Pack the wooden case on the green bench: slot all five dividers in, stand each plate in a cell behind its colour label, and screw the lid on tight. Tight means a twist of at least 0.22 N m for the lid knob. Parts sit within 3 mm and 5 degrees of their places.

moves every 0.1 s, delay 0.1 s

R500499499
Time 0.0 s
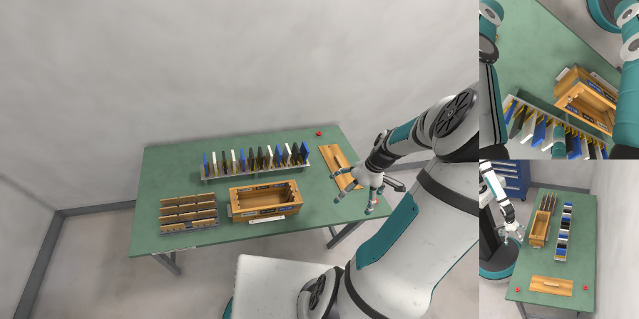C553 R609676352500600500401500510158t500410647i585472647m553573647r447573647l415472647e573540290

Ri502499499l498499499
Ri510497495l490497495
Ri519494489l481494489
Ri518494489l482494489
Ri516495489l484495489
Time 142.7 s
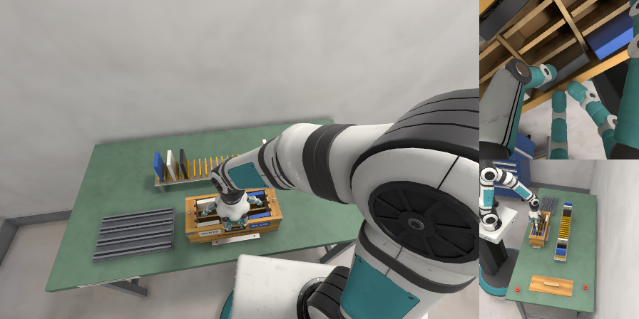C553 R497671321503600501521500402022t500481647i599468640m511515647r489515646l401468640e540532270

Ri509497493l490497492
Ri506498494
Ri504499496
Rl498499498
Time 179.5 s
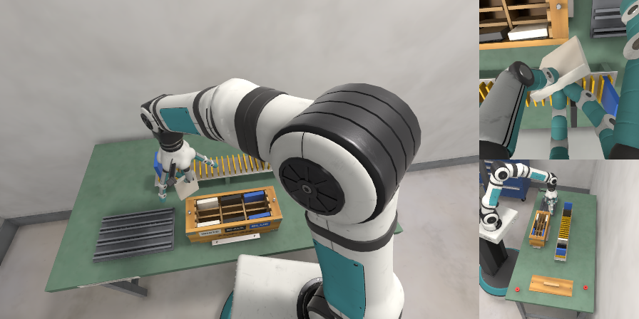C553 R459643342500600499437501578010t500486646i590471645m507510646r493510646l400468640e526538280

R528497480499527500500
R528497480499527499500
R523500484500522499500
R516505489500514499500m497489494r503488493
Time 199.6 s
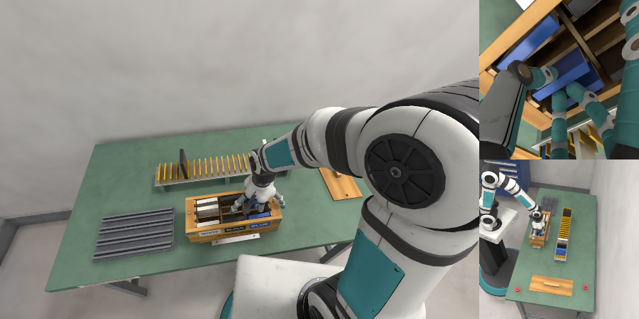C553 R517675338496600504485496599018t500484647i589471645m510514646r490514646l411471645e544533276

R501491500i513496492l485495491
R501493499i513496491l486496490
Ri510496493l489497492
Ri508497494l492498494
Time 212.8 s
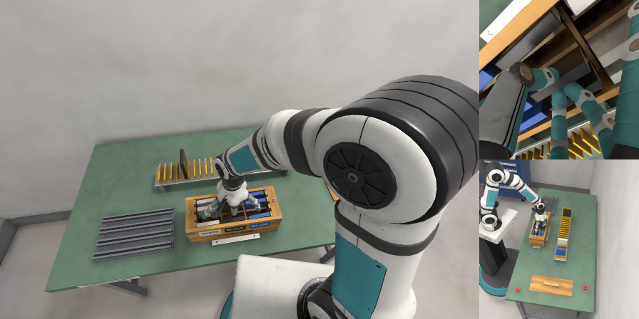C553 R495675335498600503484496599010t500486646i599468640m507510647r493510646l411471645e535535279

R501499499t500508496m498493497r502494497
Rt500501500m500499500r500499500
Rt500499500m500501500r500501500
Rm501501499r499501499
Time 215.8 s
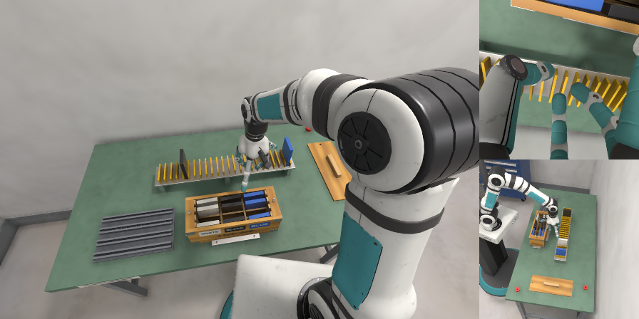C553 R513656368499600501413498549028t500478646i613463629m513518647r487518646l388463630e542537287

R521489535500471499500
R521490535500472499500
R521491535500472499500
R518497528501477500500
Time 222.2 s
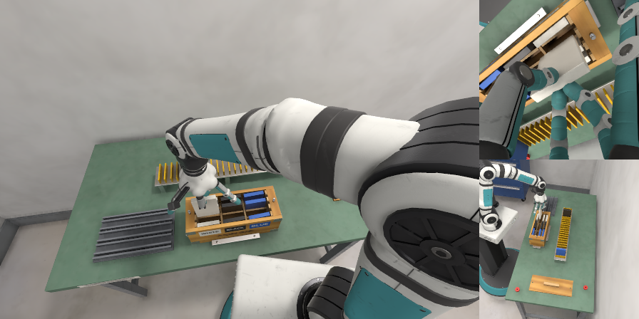C553 R474645326500600499483501599011t500486646i595469643m507510647r492510646l401468640e540532267

R501501499500501501500
R502505499500502503500
R502512500
R502521500m498487493r502488494
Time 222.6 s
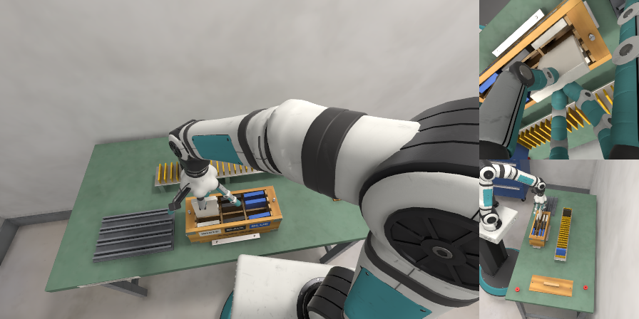C553 R475647326498600499485501599011t500486646i595469643m507510647r492510646l401468640e540532267

R501534500
R501543499501499500500
R502543499501497500500
R502536499500496501500
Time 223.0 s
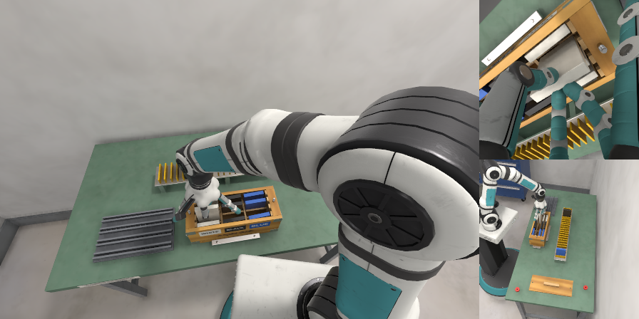C553 R475663326498600499483501599011t500486646i595469643m507510646r492510646l401468640e534534272

R502524499
R501512500
R501504499
R501500499
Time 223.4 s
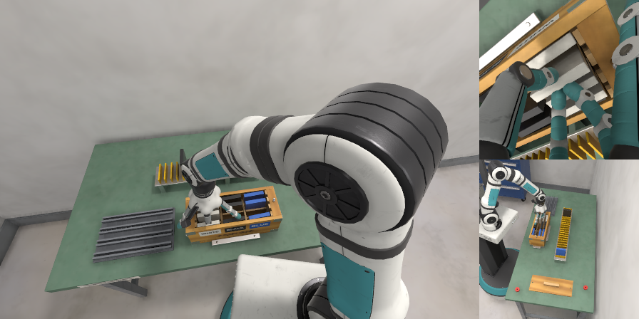C553 R475673326497600499481501598011t500486646i595469643m507510646r492510646l401468640e528537278

hold
hold
Rt500508496i503499498m499493497r501494497l499500500
Rt500499500i501500500m500499500r500499500
Rm500501500r500501500
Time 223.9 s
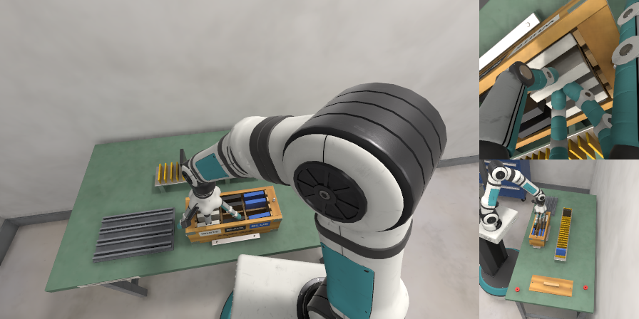C553 R475673326497600499481501598011t500485646i595469643m507510647r492510646l401468640e528537278

Rm501501500r499501500
Rt500501499l501500501
Ri505498497m502502500r499502500l497499498
R501498499i510497493m502503500r499502500l492497494
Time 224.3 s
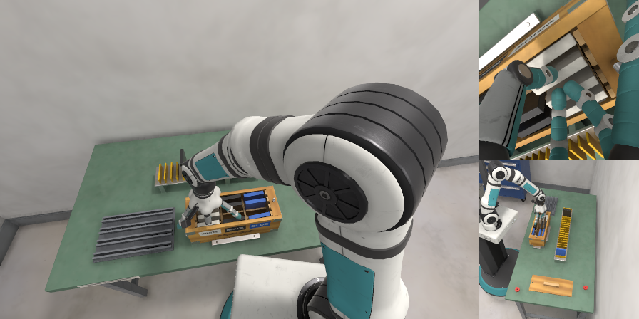C553 R475673326497600499481501598013t500484646i595470643m508511647r492511646l400468640e528537278

R501495500t500499500i508497494l490497492
R501495500i511496491l492498494
R501497499i510497492l493498494
Ri508497493
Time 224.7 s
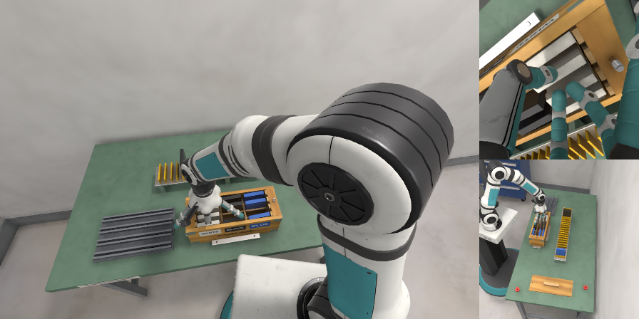C553 R475672326497600499481501598017t500483646i604466637m510513647r491513646l392465634e529536277

Rl497499497
Ri502499498
R503496502500498500500
R507491505500496500500i501500499l498499497
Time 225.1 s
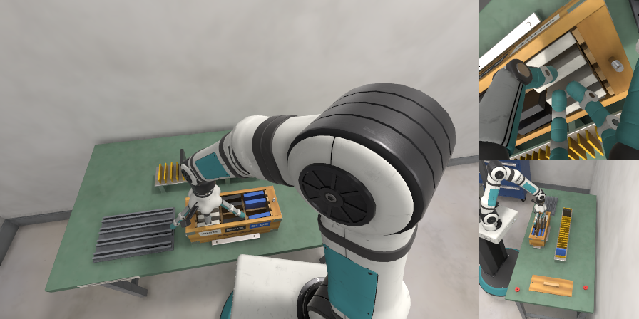C553 R475672326497600499481501598017t500483646i612464630m510514647r491513646l389464631e529536277

R516488513501492500500t500496501m502503500r497504501
R527488523501485500500t500495501m503504500r496505501
R535490531501480500500t500495500l498499498
R537491533501479499500r498502500
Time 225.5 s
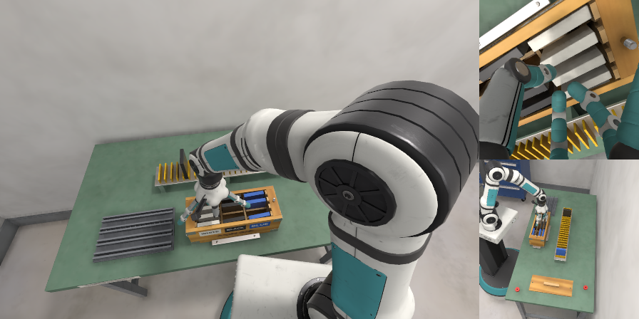C553 R482667332497600499467500595023t500480647i613464629m511515647r489515647l391464632e533535277

R538491533501479499500
R538491533501479499500l496499496
R538491533501479499500
R537490533501479499500
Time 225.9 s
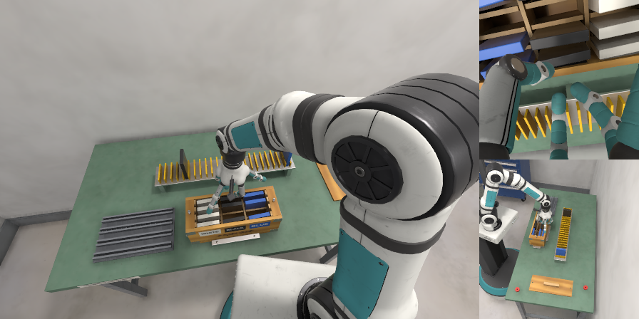C553 R496664345498600499442499582028t500478646i613464629m513518647r487517647l391464632e538535280

R537491533501479499500
R538491533501479499500
R538491533500479499500
R537490533501479499500
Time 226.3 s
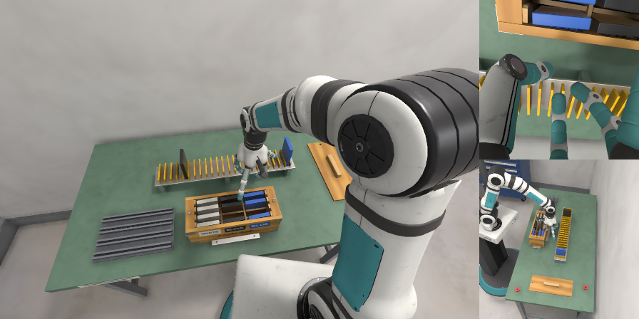C553 R513660362498600499417499556028t500478646i613464629m513518647r487517647l390464632e542536285

R537491532501479500500
R537491532501479500500
R538490533501479499500
R538490532501479499500
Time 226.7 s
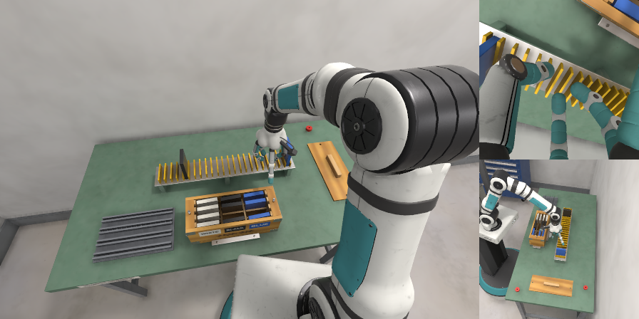C553 R529656377498600499404499527028t500478646i613464629m513518647r487517647l390464632e546539292

R537491532501479499500
R537491532501479499500
R531495526501483499500
R520501516501489500500
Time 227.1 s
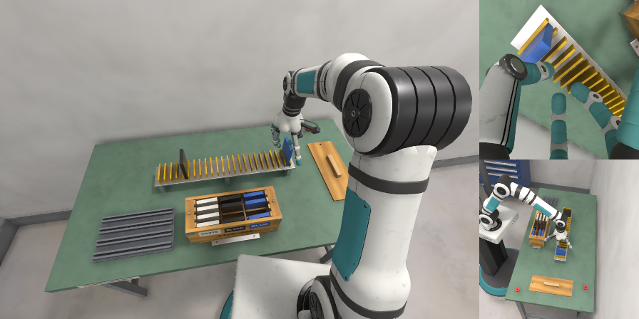C553 R545653392500600500400500495028t500478646i613464629m513518647r487517647l390464632e550543301

R510504508501494500500
R504502502
hold
hold
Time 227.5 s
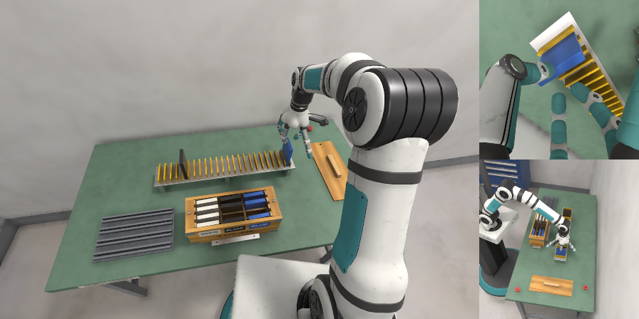C553 R551654397500600500401500483028t500478646i613464629m513518647r487517647l390464632e552546305

R501499499500500500500
R501501499
R501506499
R500512499
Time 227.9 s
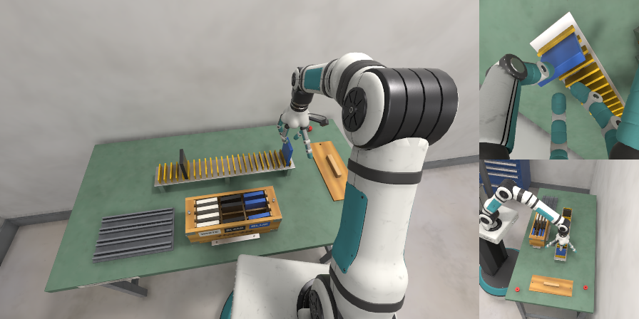C553 R551654397500600500401500484028t500478646i613464629m513518647r487517647l390464632e552546305

R500515499
R501514498t500501500m499498500r501499500l497499497
R501509498t500505500m497496500r503496500
R501503499m497496500
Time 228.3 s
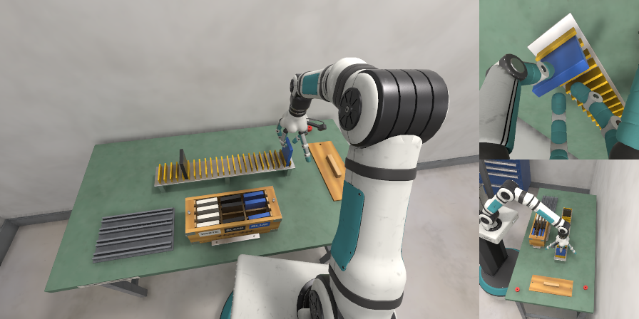C553 R551660397500600500401500484028t500478646i613464629m513518647r487517647l390464632e552548307

R501500499t500505500m497495500r503496500
Rt500505500m496495500r504496500
Rt500505500m496495500r504496500
Rt500505500m496495499r504495499
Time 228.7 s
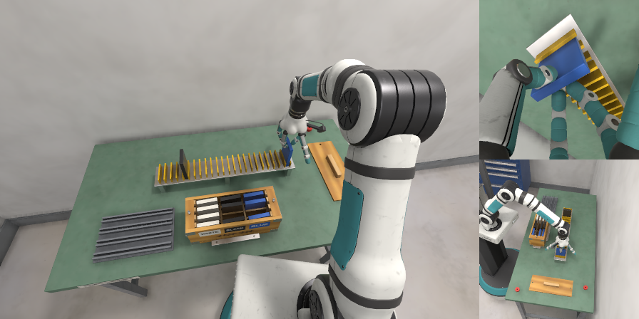C553 R551661397500600500401500484017t500484647i613464629m509513647r490513647l390464632e552548308

Rt500502499m498497498r501498499
Rt500507496i498501502m496494496r503494496l498499498
Rt500513492i494502505m493490493r506490493l501500501
Rt500516490m492487491r508488492l505502504
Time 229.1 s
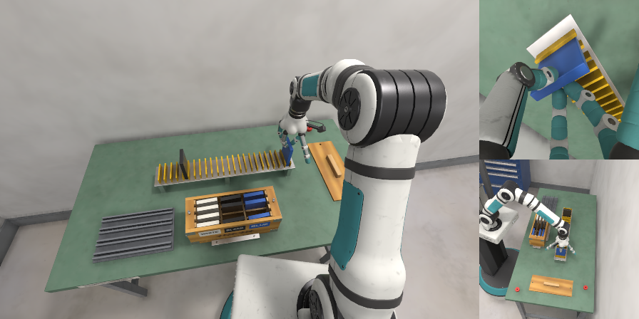C553 R551661397500600500401500484012t500485647i612464630m508511647r492511647l390464632e552548308

Ri494502505l506502505
Ri494502505l507502505
Ri494502505l506502505
R501498498t500515491i494502504l506502504
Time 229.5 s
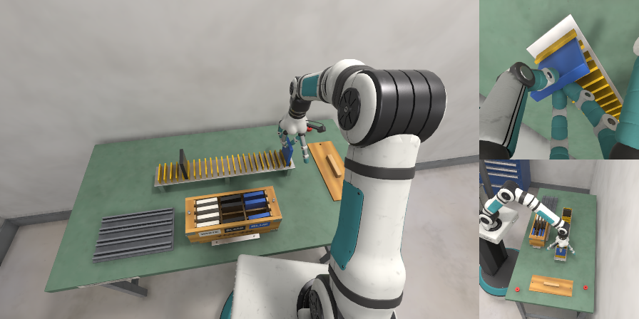C553 R551661397500600500401500484011t500486646i605466636m507511647r493511646l397466638e552548308

Ri493502504l506502504
Ri493502504l503501502
Ri493502504m493487492r506488493l503501502
Ri493502504l503501501
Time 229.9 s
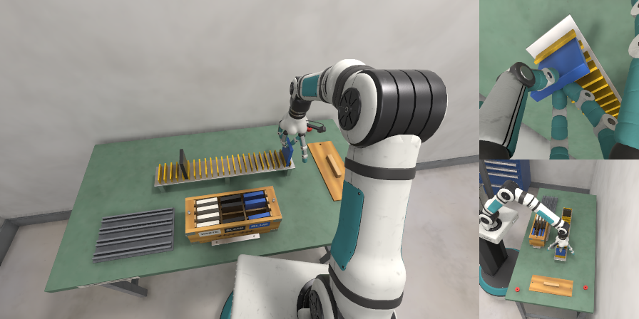C553 R551661396500600500401500484011t500486646i597469641m507511647r493511646l403468641e552548308

R500493499i493502503l502501501
R500484499
R502476491500504500500m494487492l503501502
R505471476500510500500
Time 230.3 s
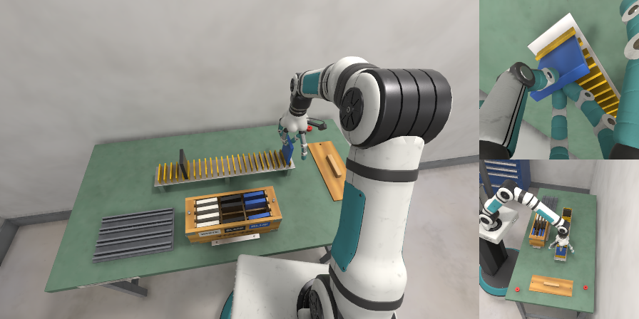C553 R551657396500600500401500484011t500486646i589471645m507511647r493511647l405469642e552547306

R507469463500515500500
R508472455499519500500
R502477456499522500500
R490481463499523500500
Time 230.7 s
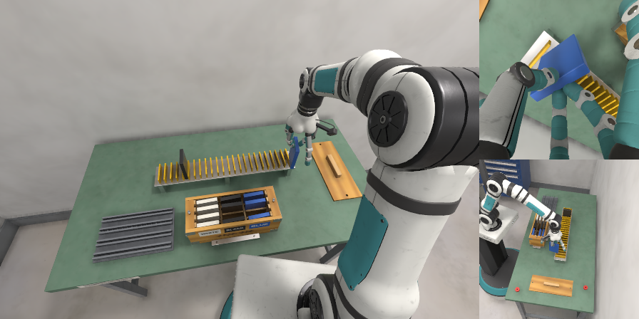C553 R553645380500600500400500509011t500486646i589471645m507510647r493511647l408470645e553538291

R479486466499524500500
R473492466499527500500
R471495465499528500500
R471496464500528500500
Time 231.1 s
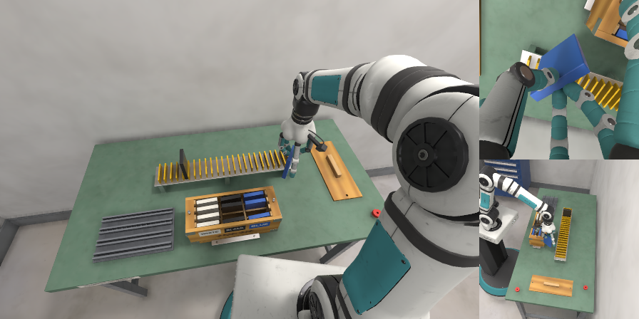C553 R544640365500600500411500546011t500486646i589471645m507510647r493511647l408470645e551533276

R472496464500528500500
R472495464499529500500
R472496464499529501500
R471496464499528501500
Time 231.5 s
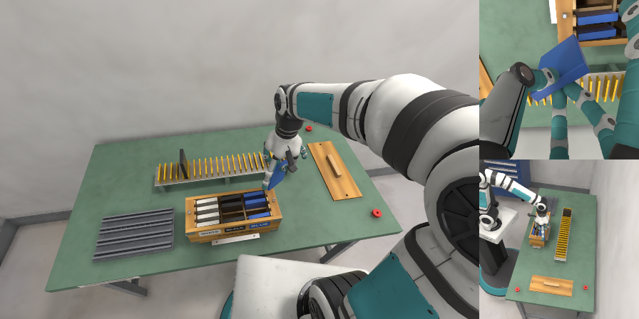C553 R533639352501600500435501576011t500486646i589471645m507510647r493511647l408470645e551531263

R472498464499528500500
R472503465499528500500m495486492r505488493l499500499
R478510473500522501500
R489517485500512501500
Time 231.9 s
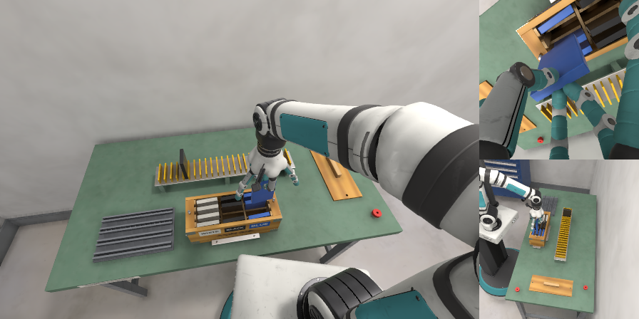C553 R520639336501600499472501596011t500486646i589471645m507510647r493511647l408470645e553530253

R497515495l502500500
R499507499499501500500
Rl503501501
hold
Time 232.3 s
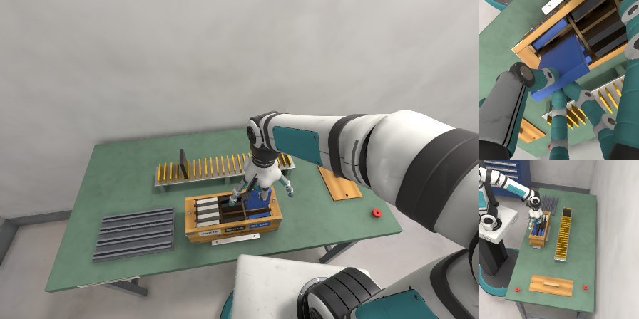C553 R517645332501600499483501599011t500486646i589471645m507510647r493510647l410470644e553530253

hold
hold
R501499500
R501500501
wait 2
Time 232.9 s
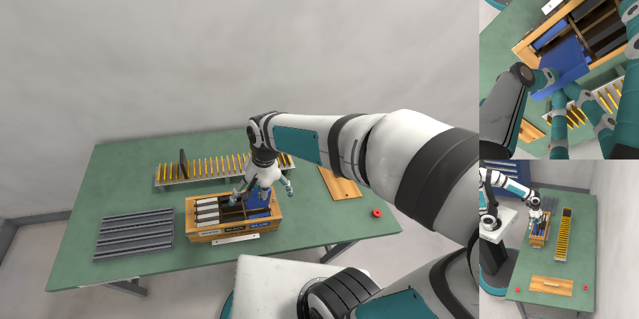C553 R517645333501600499483501599011t500486646i589471645m507510647r493510647l411471645e553530254

hold
R502501499500501500500
R502505500
R502513500
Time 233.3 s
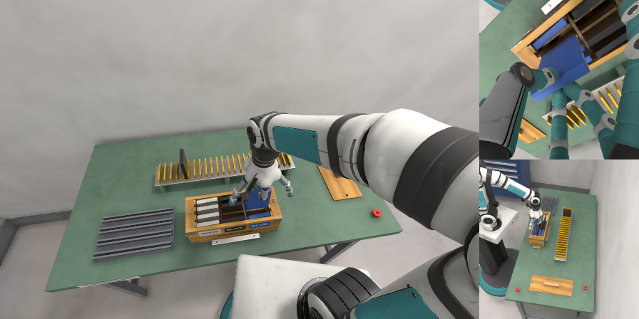C553 R517646333501600499484501599011t500486646i589471645m507510647r493510647l411471645e553530254

R501521500
R501533500
R501542500t500516490m496486492r504487492
R502543499500498500500
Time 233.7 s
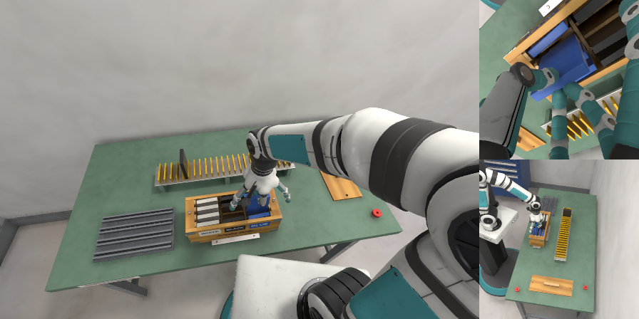C553 R517658333501600499484502599011t500486646i589471645m508510647r493510647l411471645e550530261

R502537499500496501500
R502525499
R501512499501499500500
R501504499
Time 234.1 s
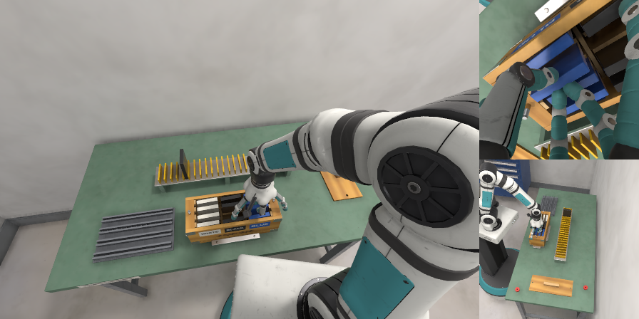C553 R518672333501600498481502598010t500486647i589471645m508510647r493510646l411471645e545532273

hold
Rr503488493
hold
Rt500512493m496490494r503491495
Rt500504498m499496499r501497499
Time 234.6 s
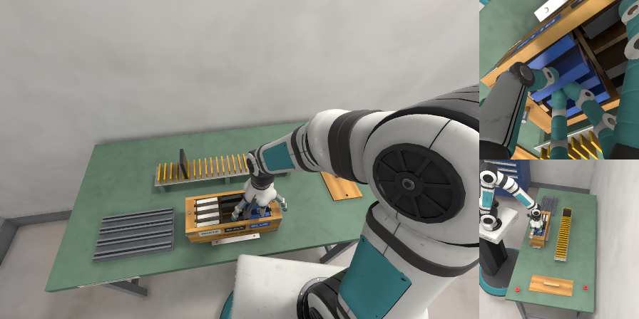C553 R518673333501600499480501598010t500486647i589471645m508510647r493510646l411471645e544533274

Rt500499500m501500500r500501500
Rm501501500
Rt500500499r499500499
Rt500500499m501501499r499500499
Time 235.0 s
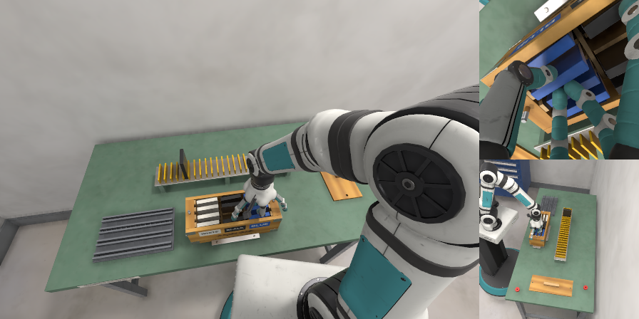C553 R518673333501600499480501598013t500484647i589471645m509511647r493511646l411471645e544533274

Ri510497495m502503500r498502500l490497494
Ri516495491l484495491
Ri518494489m501502500
R501497499i514495490l489496492
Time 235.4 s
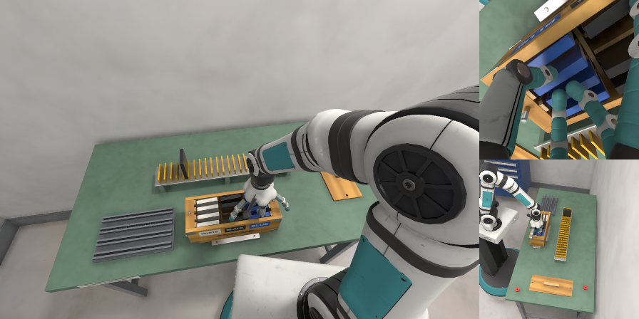C553 R518673333501600499480501598017t500483646i600468639m510513647r491513646l400468639e544533274

R501494499i509497493l491497492
Ri506498495l492497493
Rl495498496
R500499500l497499498
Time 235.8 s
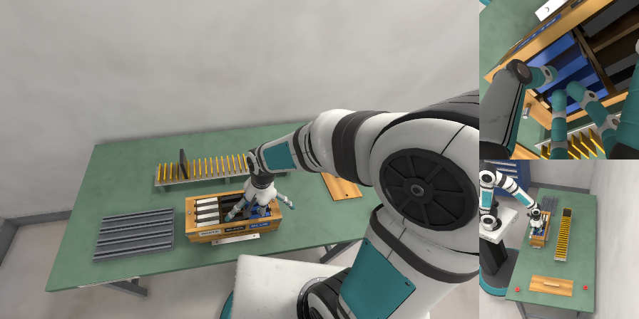C553 R518672333501600499480501598017t500483646i612464630m510513647r491513646l389464630e545532272

hold
R501498499
R499490500500499500500
R495482503500496500500t500498500m501502500r498502500
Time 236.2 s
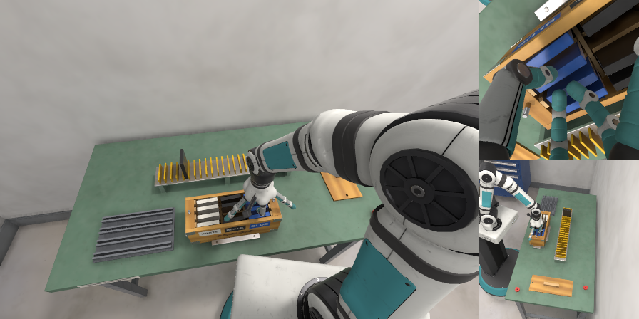C553 R517671333501600499480501598017t500483646i613463629m510513647r491513646l387463629e545532272

R482479512500488500500t500495500m503504500r496505500
R468481521500480501500
R459486526500475501500m502503500
R457491528500473501500
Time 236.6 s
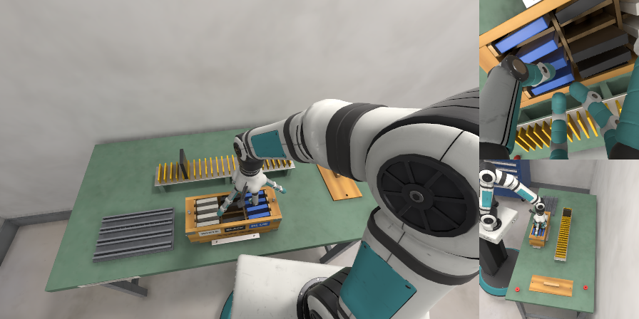C553 R507663340501600499459501591026t500479646i613463629m512517646r488517646l387463629e544532272

R457493528500473501500
R457493528500473501500
R456493528500473501500
R457493528500473501500
